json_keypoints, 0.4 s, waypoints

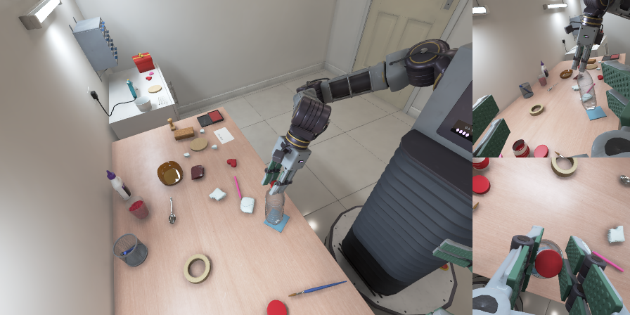R 601 -199 1007, 44 3 -90, 10 -100 1, 30. L 497 160 1102, 52 -85 -7, -85 -52 0, 112. Camera 812 146 1546, -20 -67 -72, -91 39 -10
{"right": {"points": [548.6, -202.9, 1115.1, 598.9, -173.6, 1007.2, 603.7, -223.8, 1007.6]}, "left": {"points": [434.4, 261.8, 1110.7, 440.9, 125.2, 1102.2, 553.3, 194.4, 1102.4]}}

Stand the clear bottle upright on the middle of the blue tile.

{"right": {"points": [536.3, -212.8, 1082.4, 586.1, -185.2, 974.2, 590.4, -232.1, 974.5]}, "left": {"points": [434.5, 261.7, 1110.4, 441.2, 125.1, 1101.7, 553.5, 194.4, 1102.1]}}
